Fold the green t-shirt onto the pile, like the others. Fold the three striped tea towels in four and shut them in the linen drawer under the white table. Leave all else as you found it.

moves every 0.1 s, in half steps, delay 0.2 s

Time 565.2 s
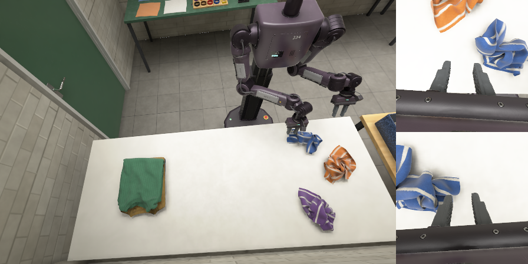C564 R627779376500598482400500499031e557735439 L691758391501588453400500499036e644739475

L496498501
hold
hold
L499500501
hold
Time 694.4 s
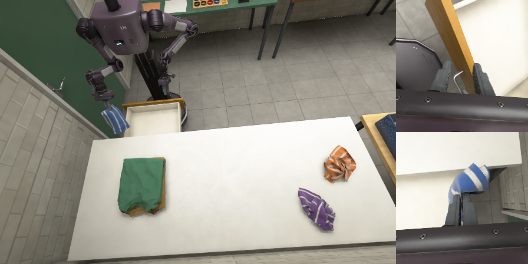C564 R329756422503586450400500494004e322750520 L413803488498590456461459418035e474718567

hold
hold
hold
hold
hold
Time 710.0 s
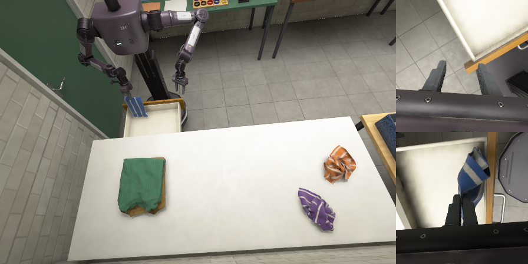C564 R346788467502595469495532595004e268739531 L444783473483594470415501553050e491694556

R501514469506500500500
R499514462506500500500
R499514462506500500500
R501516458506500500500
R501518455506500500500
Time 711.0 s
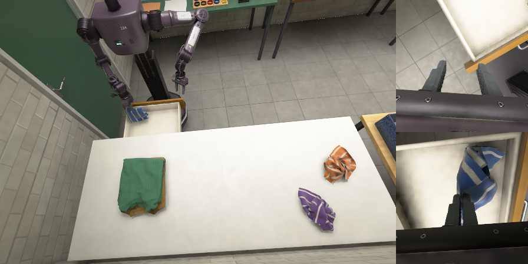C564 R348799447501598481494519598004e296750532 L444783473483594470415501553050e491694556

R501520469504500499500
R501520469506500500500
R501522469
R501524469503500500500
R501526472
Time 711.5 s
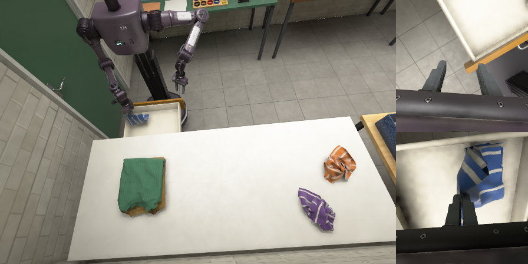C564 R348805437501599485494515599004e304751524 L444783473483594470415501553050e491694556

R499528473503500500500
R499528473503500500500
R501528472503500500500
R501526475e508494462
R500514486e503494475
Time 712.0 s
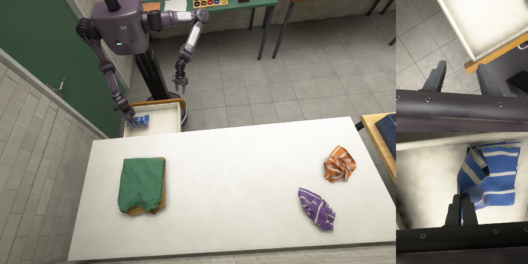C564 R349813429501599488494512599004e308751515 L444783473483594470415501553050e491694556

R497502497e502498490
hold
hold
R499498501501500499500
hold
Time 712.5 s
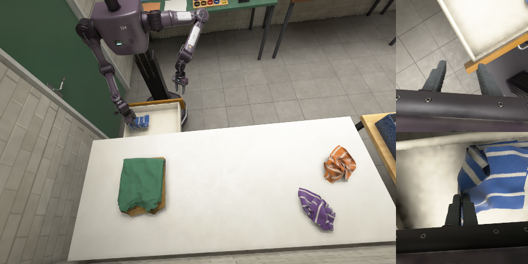C564 R349816425501599489494511599004e308750511 L444783473483594470415501553050e491694556

hold
R499502501
R497514491
R499526482
R500532477
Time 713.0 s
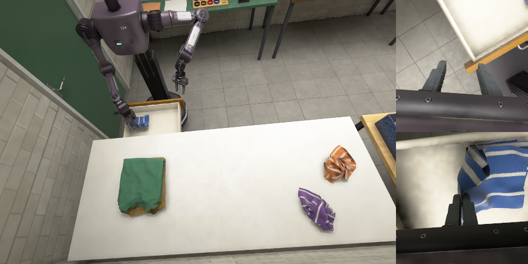C564 R349817425501599490494510599004e309750511 L444783473483594470415501553050e491694556

R499532476
R499530479
R499530479
R499530479497500500500
R500532480494500500500
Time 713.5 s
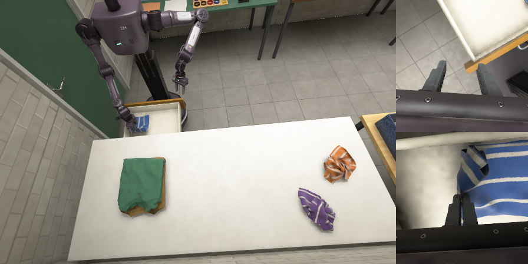C564 R349824419501599490494510599004e310749503 L444783473483594470415501553050e491694556

R500532483493500498500
R499530484493500498500
R499524487493500498500
R499518490493500498500
R502516493492500500500
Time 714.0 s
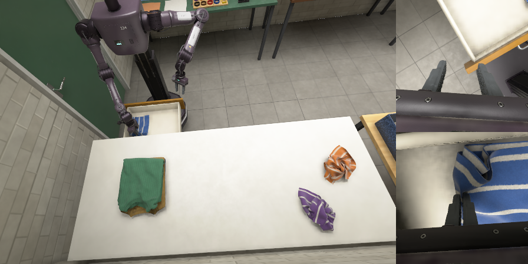C564 R350835413501599485494515599004e312746496 L444783473483594470415501553050e491694556

R500514494
R497508497497500500500
hold
hold
hold
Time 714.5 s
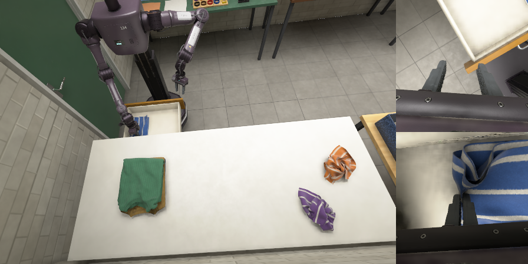C564 R350838410502598480494520598004e313745494 L444783473483594470415501553050e491694556

R496504501494502500510
R496504496489502500519
R496502496487500501500e486502503
R496502493486500500530
R497498489487500498500
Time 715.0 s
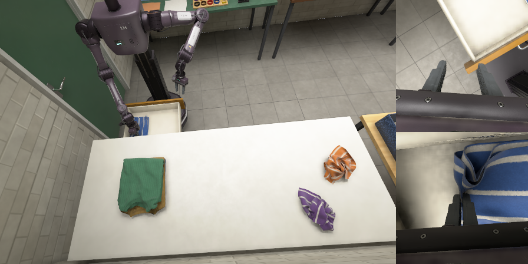C564 R350839409502597475495525597004e312746496 L444783473483594470415501553050e491694556

R500496489489500500517
R500496492489500500500
R499498493489500500500
R499498490486500500500
R499498487484500498500
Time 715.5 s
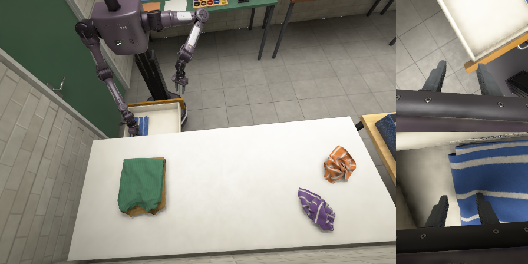C564 R350838406502593464495536593044e309746497 L444783473483594470415501553050e491694556

R499498487484500498500
R497498489484500498500
R497498489484500498500
R499492490486500500500
R497470506
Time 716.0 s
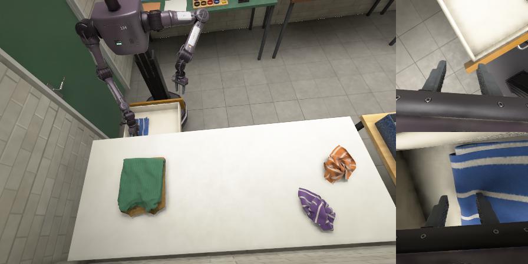C564 R350837402503587450495550587044e307747498 L444783473483594470415501553050e491694556

R497444523501500499500e463506528
R495432530506500500500
R497432531507500502500
R501432541510500502500
R505428548511500500500
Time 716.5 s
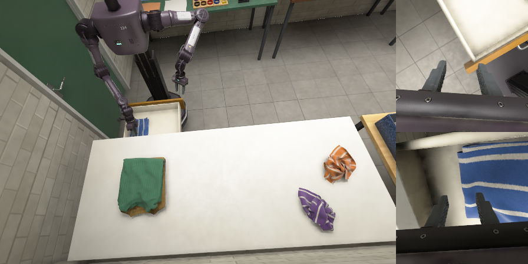C564 R350825406503586449495551586044e301748504 L444783473483594470415501553050e491694556

R505428551511500500500
R505428551513500502500
R503428552513500502500
R503432550511500500500
R501460530508502500500
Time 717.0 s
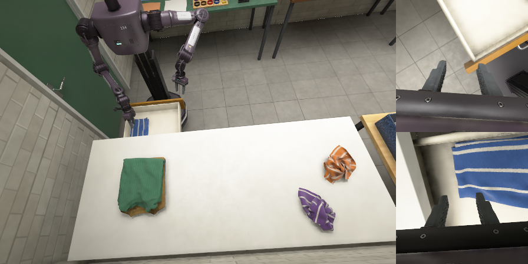C564 R351805419503591458494542591044e296749514 L444783473483594470415501553050e491694556

hold
R499498501
R499498501
R496496501499496501500 L497496500500498500500
R489486505497486506500 L495490491499494501500e496516498
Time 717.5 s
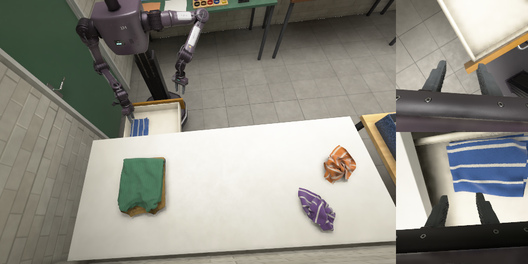C564 R352798424502593463495537593044e296750517 L444783473483594470415501553050e491694556

R479476509497474511500 L492486483497490503497e492530500
R473472509497470514500 L488484479496488501500e492532497
R473472509497470514497 L489482477496488501500e492530494
R474472511497470511497 L489482477497488503500e499520487
R473472509495468513500 L489482477496486501497
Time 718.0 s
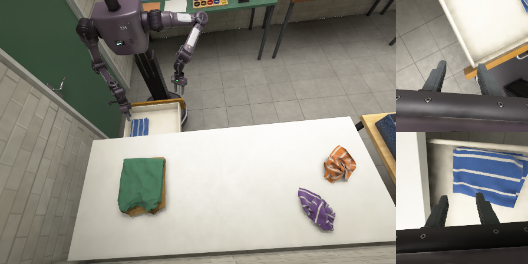C564 R348794426501592461477538589044e292749518 L443780469484593467412501547050e489699556

R474472508497468514500 L489482477496486501500
R474470508497470514500 L489482477496488501500
R476470509495470513500 L489482477496488504500
R474472511497470514500 L489482477496488504496
R474472511497470514500 L489482477496488501500
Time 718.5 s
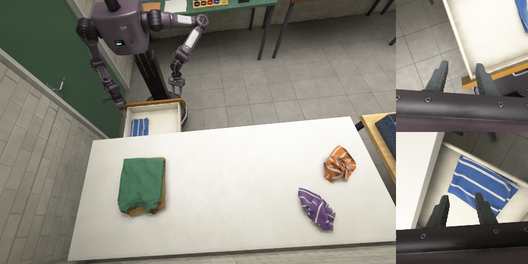C564 R341785428502591458444536575041e289749524 L440775461487591462406501534044e490701551

R474472508495470513497 L489482477496488501500
R472474508497470514500 L488484479496486501500
R469476508498470516496 L485486478497486500497
R470478506497472514500 L484486477497488500500
R470478506495472515500 L484488477497488500500
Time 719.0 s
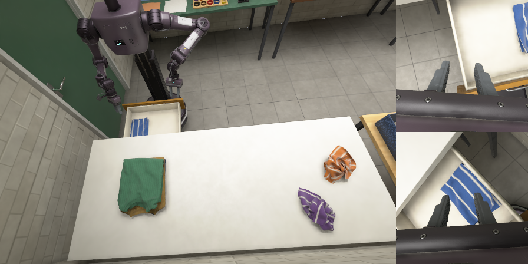C564 R334778430503590456420529553037e291749530 L437771455490590457402500522037e492702544

R470476506495470515500 L485488478496486501500
R470476506495470515496e544506508 L485486478496486501497
R470476506497472517500e548506504 L485486478497486500500
R469476505497472517500e554504507 L484488477497486500500
R469478505497470514500e564502506 L484488477497486500500e484526457
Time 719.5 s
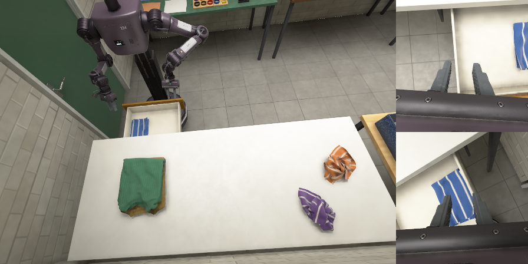C564 R326771432503588453405517526033e299750536 L433768448496588453400500509034e489710535

R470478506497474514500e561500503 L486488480497488500500e490510455
R483488505498484510500e528498503 L492490489e494506470
R494496503e497500508 L496496498500498500497e497504489
R497498503e483498511 L497498503500500500497
Re483498511
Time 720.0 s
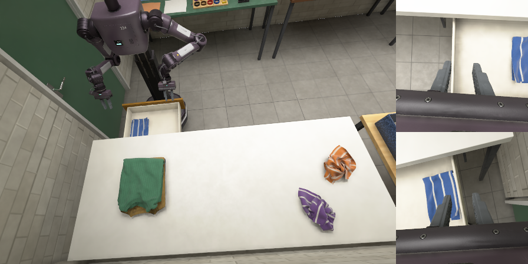C564 R320767432503587451400506505033e313750538 L430765442500587451400500499034e486717525

R491492503497494503497 L494496497499496499500
R480484505497482508500 L490492487497490500500e491506467
R479484504498480510500e545496501 L489490483497492500500e494500465
R489492503500490506500e511498500 L496494493499496499500e496500479
R496498504e496502498 L497498500500498500500
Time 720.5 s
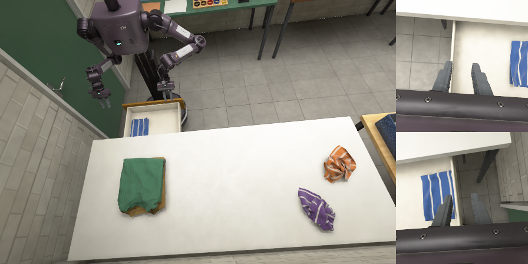C564 R317764433504587450400502496030e316750540 L429764440502587450400500495031e485717521

R497498503499500501500e494502497
L497498503
hold
R499500501
hold
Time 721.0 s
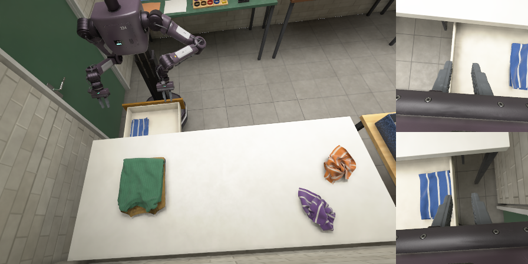C564 R316764433503587450400499494030e318749541 L429764440503587450400500494031e484717519

hold
hold
hold
L498496504
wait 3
R499494501 L499494501
R499482501e504482496 L499482501e500484500
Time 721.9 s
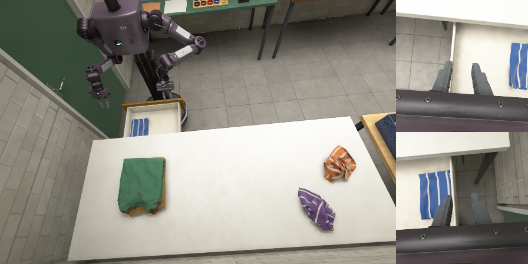C564 R316764433503587450400500494030e317749541 L429764440503587450400500494031e484717519

R497466503e500464497 L499466501e499466501
R497454503e503456497 L497452503e497458497
R498448504e511458495 L496446504e497458491
R499452501e509460495 L497450503e499460493
R499458501e502460496 L500458500e499462499
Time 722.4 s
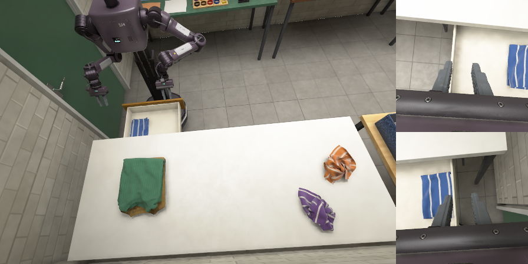C564 R316757433503587450400500494030e319743540 L429757440503587450400500494031e484711518

R499466501e490460501 L499466501e498462504
R499478501e480468505 L497478503e500468508
Re489486503
hold
L499498501
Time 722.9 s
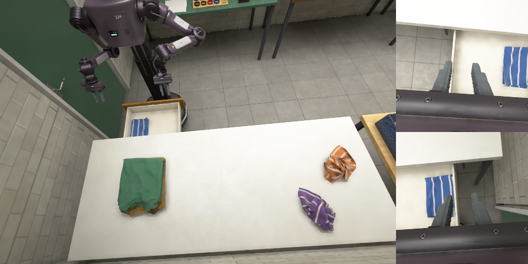C564 R317747433503587450400500493030e318732541 L429747440503587450400500494031e484700519

hold
hold
B500501500
B501506500
B503514500
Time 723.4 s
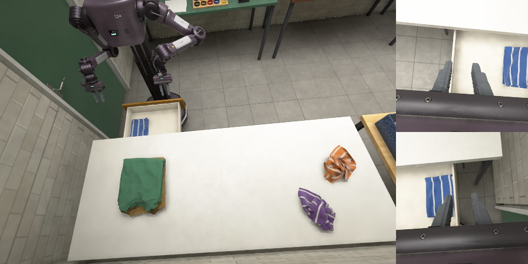C564 R316747433503587450400500494030e317732541 L429747440503587450400500494031e484700519

B505521500
B507528500
B509535500
B510541500
B510546500
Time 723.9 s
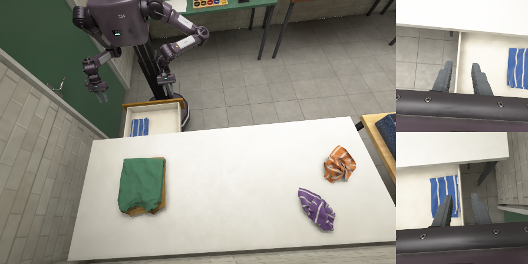C564 R325747431503587450400500494030e326732539 L437746438503587450400500494031e493700517

B511550500
B513554500
B514557500
B514559500
B514559500
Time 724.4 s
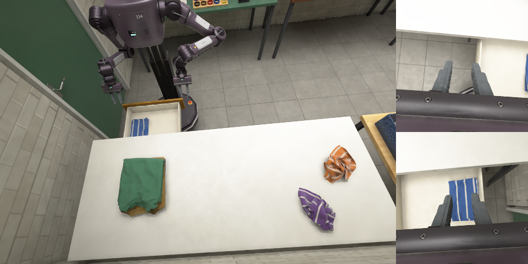C564 R352747427503587450400500494030e353732535 L464746434503587450400500494031e520700513

B514560500
B514559500
B513557500
B512555500
B512552500
